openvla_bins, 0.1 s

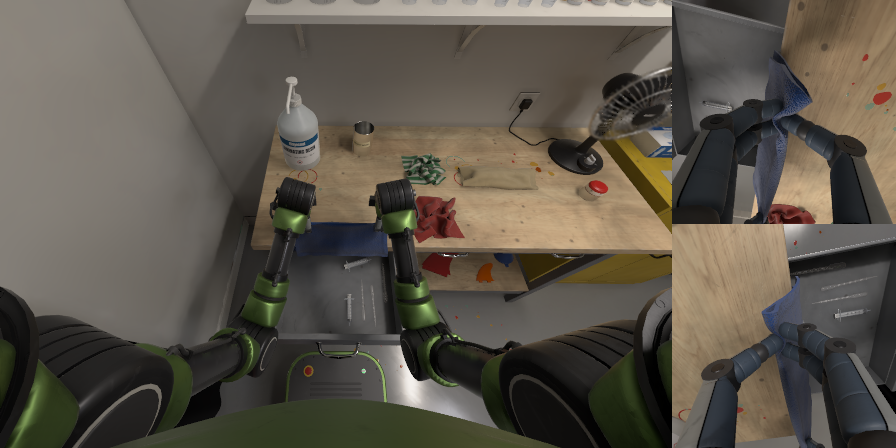R 138 4 808, -1 56 83, -9 83 -56, 0, tips 0 -10 144, 12 4 146, -12 3 146. L -97 2 807, 0 56 83, -10 -83 55, 0, tips 0 5 140, 12 -9 144, -12 -10 144. Base. Head 0 58. Camera 1695, 0 -53 -85

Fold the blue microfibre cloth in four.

128 123 134 127 128 128 0 128 128 128 128 128 128 128 128 128 128 124 133 127 128 128 0 128 128 128 128 128 128 128 128 128 128 128 128 128 128
